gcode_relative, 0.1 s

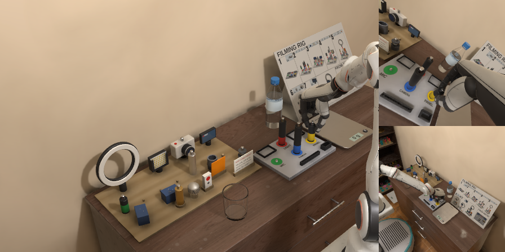R 555 -357 886, -1 0 -100, 100 1 -1, 8, tips 21 46 176, 22 88 178, 10 63 98, -14 59 88, -31 57 79. Base. Camera -320 829 1862, 67 -49 -55, -62 -78 -7

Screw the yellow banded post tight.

G91 G1 X0.0 Y0.0 Z0.0 A0.0 B0.0 C0.0 S13.7
M100 (thumb) -0.4 -1.9 -0.1
M100 (index) 0.5 1.7 -0.1
